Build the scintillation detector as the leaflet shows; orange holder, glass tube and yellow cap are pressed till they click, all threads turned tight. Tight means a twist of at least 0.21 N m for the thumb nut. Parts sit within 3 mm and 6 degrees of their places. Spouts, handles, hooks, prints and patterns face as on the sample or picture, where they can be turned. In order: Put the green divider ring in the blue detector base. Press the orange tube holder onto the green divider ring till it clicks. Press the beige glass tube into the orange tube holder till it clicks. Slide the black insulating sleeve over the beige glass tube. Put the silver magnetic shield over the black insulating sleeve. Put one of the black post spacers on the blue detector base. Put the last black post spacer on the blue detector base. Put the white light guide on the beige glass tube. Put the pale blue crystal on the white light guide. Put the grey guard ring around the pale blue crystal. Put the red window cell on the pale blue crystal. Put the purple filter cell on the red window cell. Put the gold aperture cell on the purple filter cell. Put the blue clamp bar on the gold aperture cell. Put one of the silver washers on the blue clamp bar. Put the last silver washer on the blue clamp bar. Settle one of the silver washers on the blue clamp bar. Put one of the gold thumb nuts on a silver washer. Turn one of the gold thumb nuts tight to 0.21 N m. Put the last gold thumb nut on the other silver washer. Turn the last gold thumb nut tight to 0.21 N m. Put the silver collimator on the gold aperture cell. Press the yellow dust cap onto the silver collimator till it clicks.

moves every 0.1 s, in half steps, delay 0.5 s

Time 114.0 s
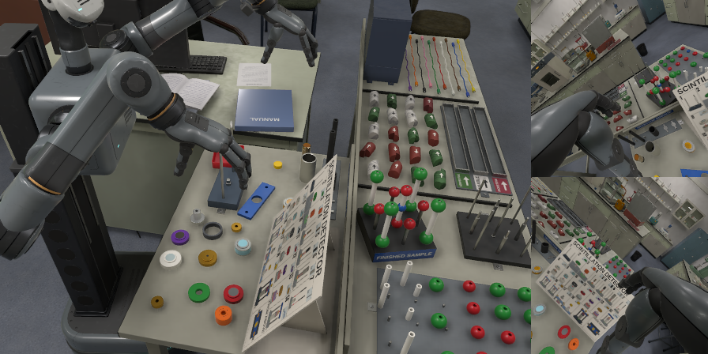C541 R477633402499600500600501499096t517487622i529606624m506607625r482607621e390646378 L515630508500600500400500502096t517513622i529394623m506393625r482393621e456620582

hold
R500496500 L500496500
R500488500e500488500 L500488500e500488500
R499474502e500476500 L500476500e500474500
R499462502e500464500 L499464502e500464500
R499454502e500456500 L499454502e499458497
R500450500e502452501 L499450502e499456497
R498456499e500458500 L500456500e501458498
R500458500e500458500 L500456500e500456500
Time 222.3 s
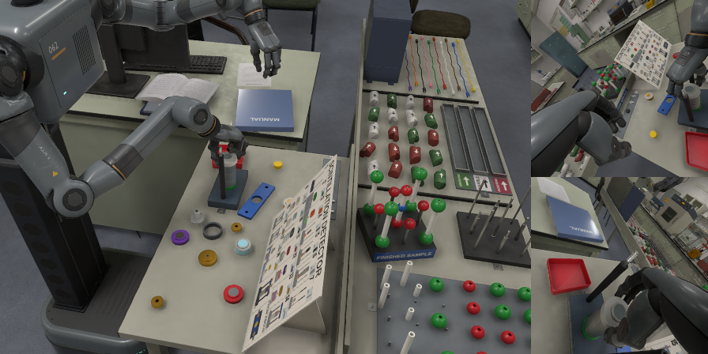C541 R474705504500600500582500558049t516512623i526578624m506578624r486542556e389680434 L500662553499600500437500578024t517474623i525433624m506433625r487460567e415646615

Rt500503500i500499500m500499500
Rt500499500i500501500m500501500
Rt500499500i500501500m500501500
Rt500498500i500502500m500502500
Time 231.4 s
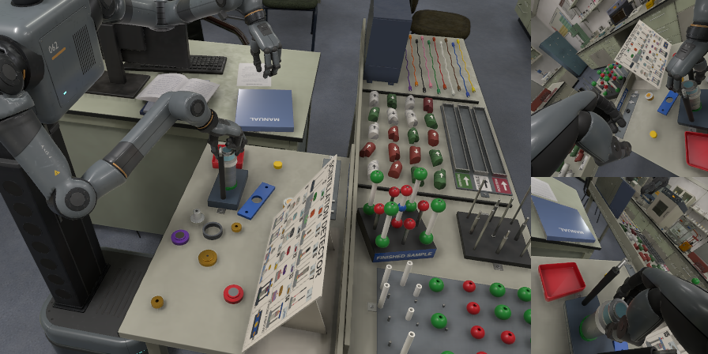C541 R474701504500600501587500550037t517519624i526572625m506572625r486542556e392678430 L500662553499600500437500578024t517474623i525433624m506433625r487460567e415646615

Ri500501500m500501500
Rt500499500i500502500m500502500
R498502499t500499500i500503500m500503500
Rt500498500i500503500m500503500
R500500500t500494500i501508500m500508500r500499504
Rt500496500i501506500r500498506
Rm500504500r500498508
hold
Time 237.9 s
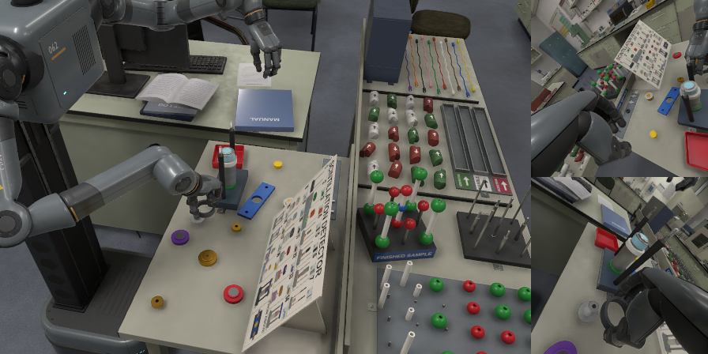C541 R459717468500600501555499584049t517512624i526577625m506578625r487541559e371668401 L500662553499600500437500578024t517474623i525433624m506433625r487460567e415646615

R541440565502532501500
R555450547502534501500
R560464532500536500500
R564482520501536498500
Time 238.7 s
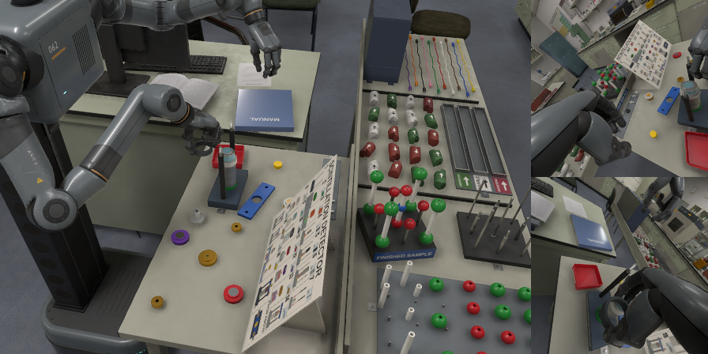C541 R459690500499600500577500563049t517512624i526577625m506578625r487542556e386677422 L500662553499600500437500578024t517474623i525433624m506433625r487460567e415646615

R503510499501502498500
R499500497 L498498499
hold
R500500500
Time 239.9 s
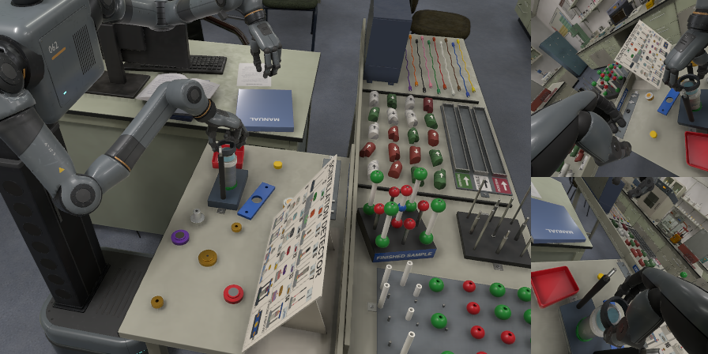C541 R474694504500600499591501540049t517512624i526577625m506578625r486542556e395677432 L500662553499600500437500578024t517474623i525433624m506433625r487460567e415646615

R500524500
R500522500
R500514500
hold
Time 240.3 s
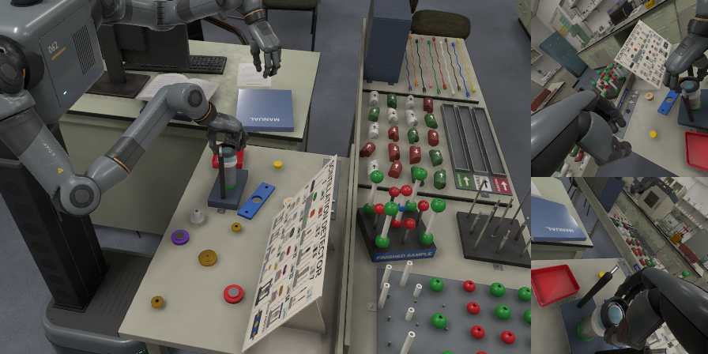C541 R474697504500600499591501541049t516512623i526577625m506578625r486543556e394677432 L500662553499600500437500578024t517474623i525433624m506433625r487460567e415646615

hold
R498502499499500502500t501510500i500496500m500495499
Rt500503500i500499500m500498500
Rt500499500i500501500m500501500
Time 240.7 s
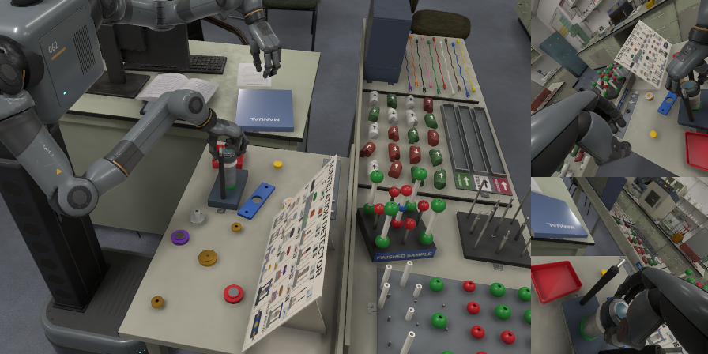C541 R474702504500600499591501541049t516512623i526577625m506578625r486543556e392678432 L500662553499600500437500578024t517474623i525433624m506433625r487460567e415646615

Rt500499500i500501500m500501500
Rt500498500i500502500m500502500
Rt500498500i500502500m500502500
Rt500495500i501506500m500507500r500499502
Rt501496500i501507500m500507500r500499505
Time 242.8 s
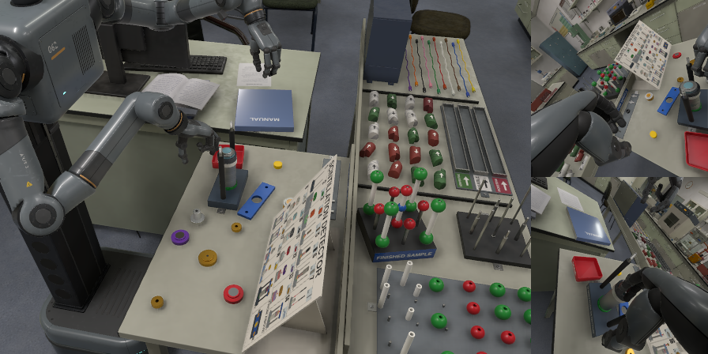C541 R453696491500600499577500564064t517507624i527587625m506586625r487540566e379678417 L500661553500600500437500578024t517474623i525433624m506433625r487460567e415646615

R541532400
R544530400502502501500
R545530401502504501500
R545532401500504500500
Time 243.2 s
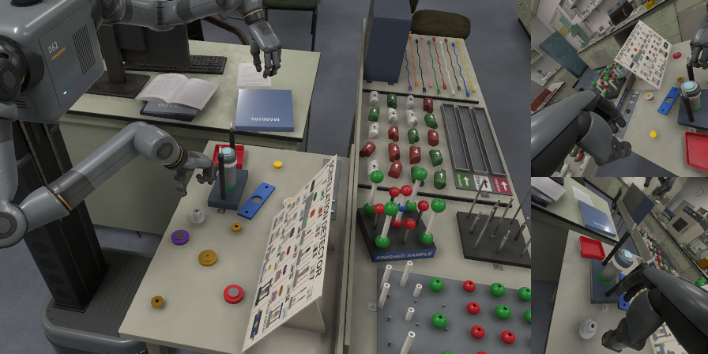C541 R456705469500600500571500570064t517507624i527587625m506586625r487540566e367671403 L500662553499600500437500578024t517474623i525433624m506433625r487460567e415646615

R544532402
R544532402498504499500
R545534405500506500500
R543538408
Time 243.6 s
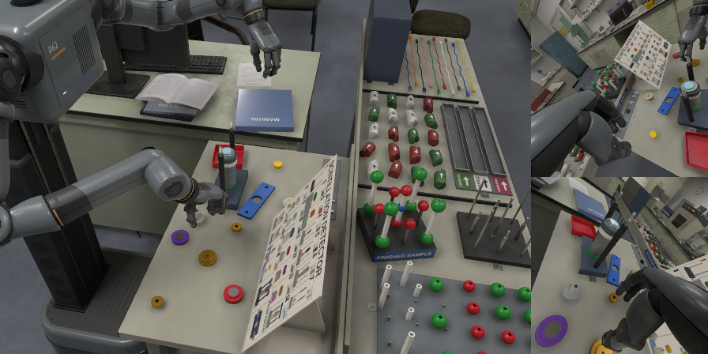C541 R465712448500600500572500570064t517507624i527587625m506586625r487540566e366664396 L500662553500600500437500578024t517474623i525433624m506433625r487460567e415646615

R541540415500504500500
R531540434
R519536455
R509522479
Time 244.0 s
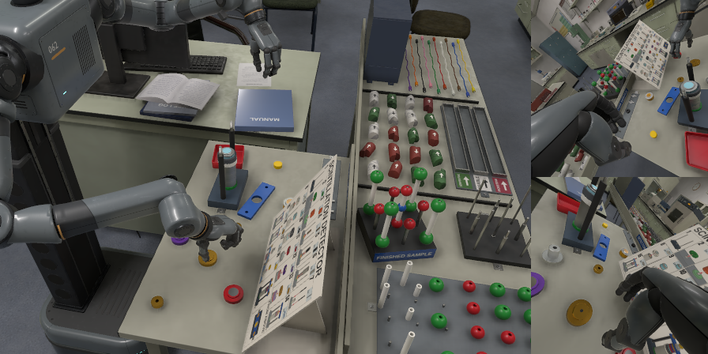C541 R474720427500600500574500568064t517507624i527587625m506586625r487540566e371661394 L500662553500600500437500578024t517474623i525433624m506433625r487460567e415646615

hold
hold
hold
R500508500
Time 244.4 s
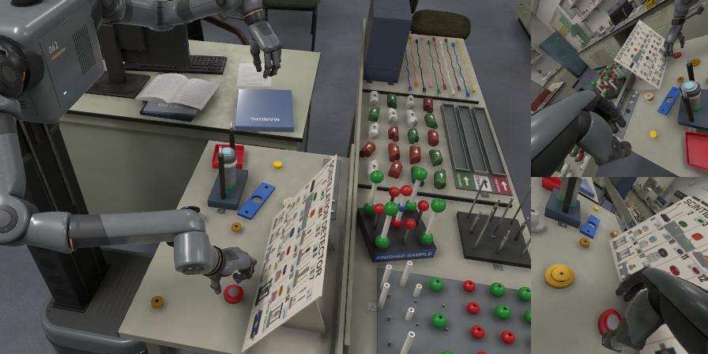C541 R482728410499600501575500566064t517507624i527587625m506586625r487540566e379660395 L500662553500600500437500578024t517474623i525433624m506433625r487460567e415646615

R501514498500502500500
R500520500
R500520500
R500520500
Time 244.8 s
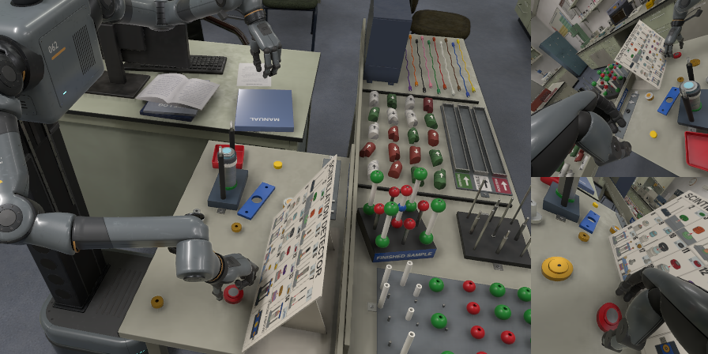C541 R482730409500600500575500566064t517507624i527587625m506586625r487540566e381660396 L500662553500600500437500578024t517474623i525433624m506433625r487460567e415646615

R500516500
hold
R498504499
Rm500501500
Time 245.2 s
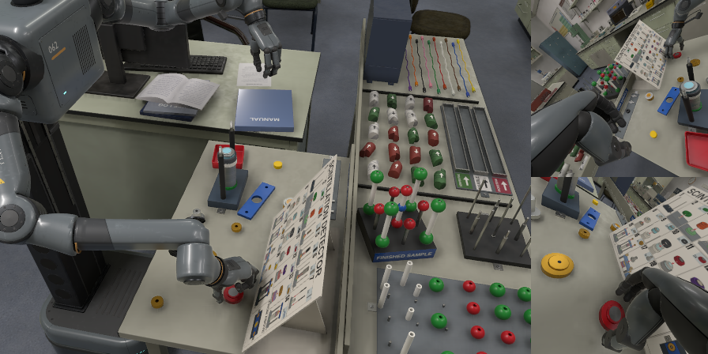C541 R483733409499600500576500565064t517507624i527587625m506586625r487540566e381661397 L500662553499600500437500578024t517474623i525433624m506433625r487460567e415646615

hold
Rt500503500i500497500m500497500
Rt500505500i500495500m500495500
Rt500505500
Rt500505500i500495500m500495500
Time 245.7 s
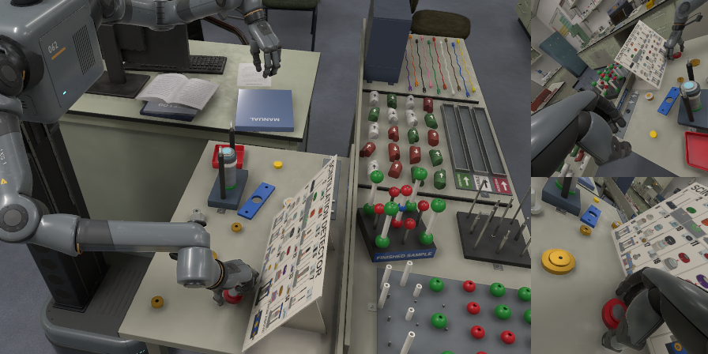C541 R483735409500600500576500565063t517507624i527587625m506586625r487540566e382662398 L500662553500600500437500578024t517474623i525433624m506433625r487460567e415646615

Rt500505500i500495500m500495500
Ri500495500m500495500
Rt500504500i500495500m500495500
Rt500504500i500495500m500495500
Rt500499500i500495500m500499500
Rt500499500i500495500m500501500
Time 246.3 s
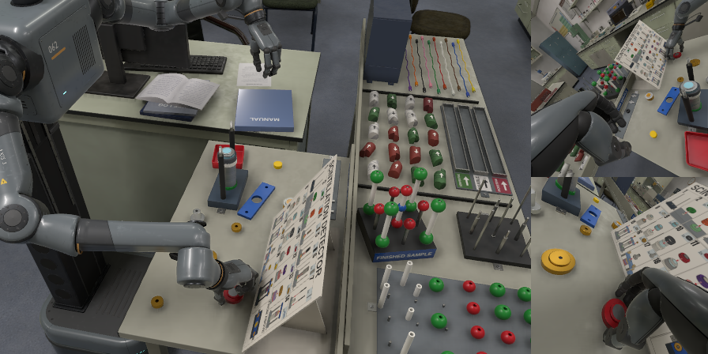C541 R483735409500600500576500565055t517511624i527583625m506582624r487540566e382662398 L500662553500600500437500578024t517474623i525433624m506433625r487460567e415646615

Ri500495500
R498504499i500495500
Rt500503500i500499500m500499500
Rt501508499i500497499m500496499r500500499
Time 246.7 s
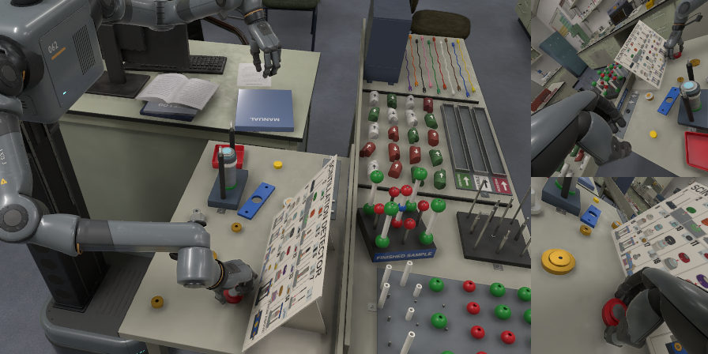C541 R483735409500600500576500565047t517514624i526578625m506576625r487540566e382662398 L500662553500600500437500578024t517474623i525433624m506433625r487460567e415646615

Rt501513499i500495499m500494499r500500497
Ri500494499
R498500499t501512499i499493499m500494499r500500497
R498480503i499492499r500500497
R499456513
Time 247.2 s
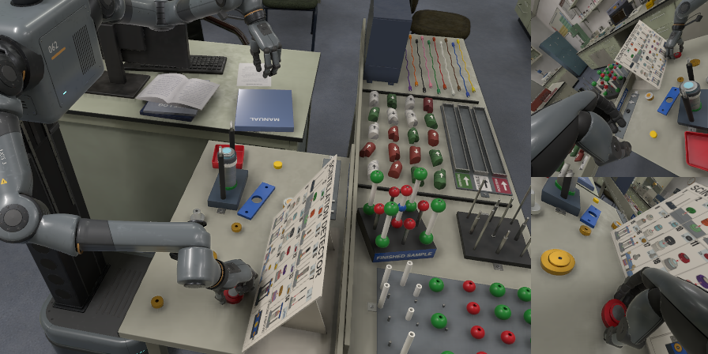C541 R483735409500600501576500565047t516513624i526575625m506577625r487540566e382662398 L500662553500600500437500578024t517474623i525433624m506433625r487460567e415646615

R501436536500504500500t501512498r500500497
R497428560500508500500
R498426577500510500500r500500497
R499428583500510500500
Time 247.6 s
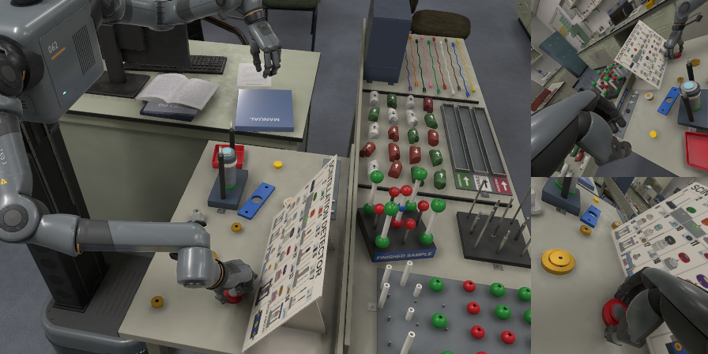C541 R483735409500600500576500565044t517515624i526576625m506576624r487540564e382662398 L500662553500600500437500578024t517474623i525433624m506433625r487460567e415646615

R500434585500510500500
R498436587500510500500r500501499
R500436588500510500500
R500436588500510500500
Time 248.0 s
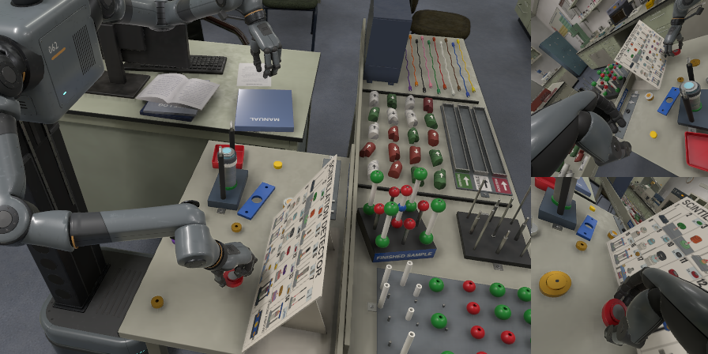C541 R482724416500600500578500563044t517515623i526575625m506575624r487541560e378660395 L500662553499600500437500578024t517474623i525433624m506433625r487460567e415646615

R501438591502510501500r500501499
R499438590502510501500
R499438590500510500500
R499440590500510500500
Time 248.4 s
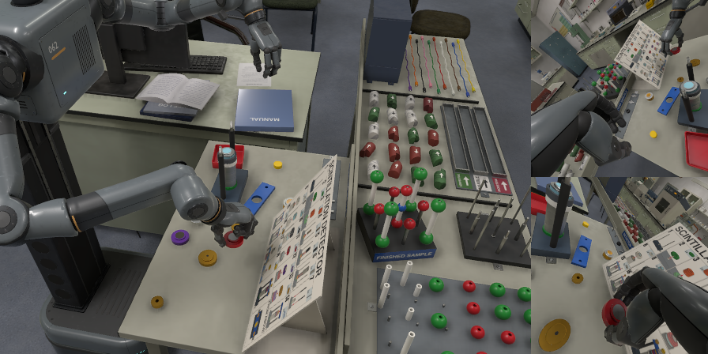C541 R482709434500600500582501557044t517515623i526575625m506575624r487541558e378661396 L500662553499600500437500578024t517474623i525433624m506433625r487460567e415646615

R498442592501510498500
R497446593501510498500
R495452597500512500500
R491460599500512500500
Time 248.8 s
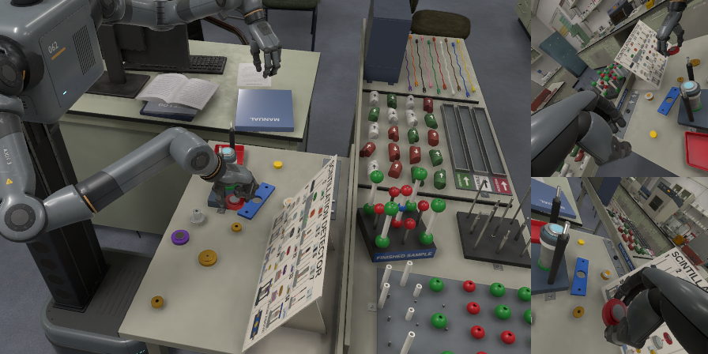C541 R482695454499600500586501551044t517515623i526575625m506575624r487542557e384664400 L500662553499600500437500578024t517474623i525433624m506433625r487460567e415646615

R483484601500512500500
R476512596500512500500
R471544581500510500500
R471566560500508500500
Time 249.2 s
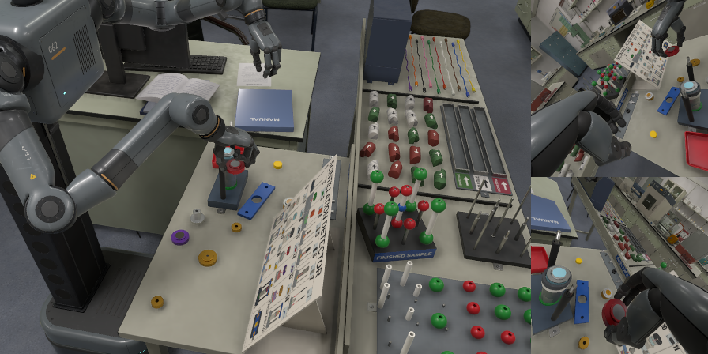C541 R482683473500600500590500544044t517515623i526575625m506575624r487542557e395665409 L500662553499600500437500578024t517474623i525433624m506433625r487460567e415646615

R477566535
R486554517
R495530504
hold
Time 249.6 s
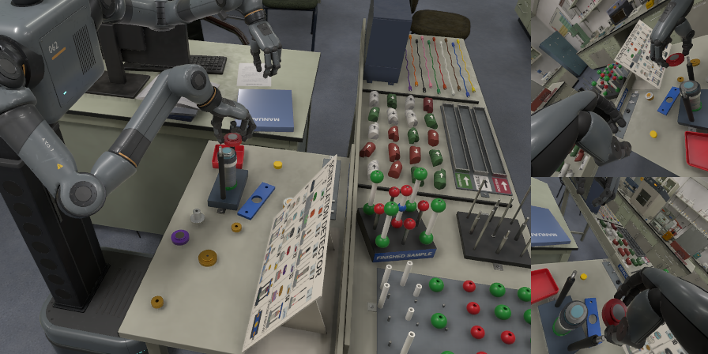C541 R479679494499600500594501535044t517515623i526575625m506575624r487542557e404667421 L500662553499600500437500578024t517474623i525433624m506433625r487460567e415646615

hold
hold
hold
R500504500501502498500
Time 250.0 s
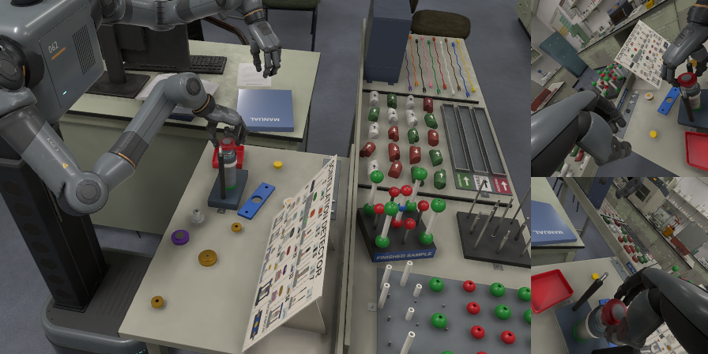C541 R474692504499600499595501532044t517515623i526575625m506575624r487542557e401671426 L500662553500600500437500578024t517474623i525433624m506433625r487460567e415646615

R500510500
R499512502
R500510500
R498510499
R498510499
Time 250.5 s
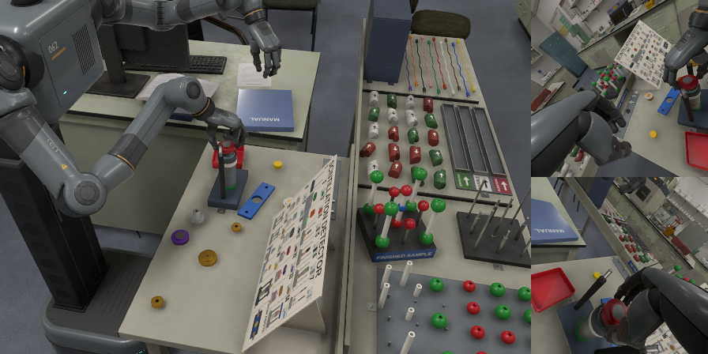C541 R474693504500600500595501532044t517515623i526575625m506575624r487542557e400672426 L500662553499600500437500578024t517474623i525433624m506433625r487460567e415646615

R500506500
R500502500
hold
hold
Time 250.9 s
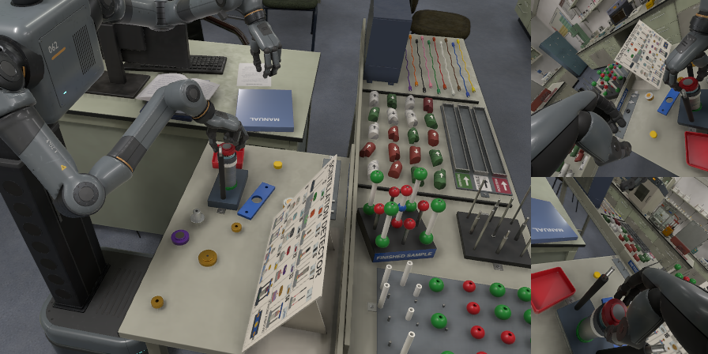C541 R474696504500600500595500531044t517515623i526575625m506575624r487542557e399672426 L500662553499600500437500578024t517474623i525433624m506433625r487460567e415646615

Rt500506500i500497500m500497500
Rt500500501i500499500m500499500
Rt500499500i500501500m500501500
Rt500499500i500502500m500502500
Rt500498500i500503500m500503500
Rt500498500i500503500m500503500
Rt500495500i501507500m500507500r500499504
Rt501497500r500499505
Rr500499505
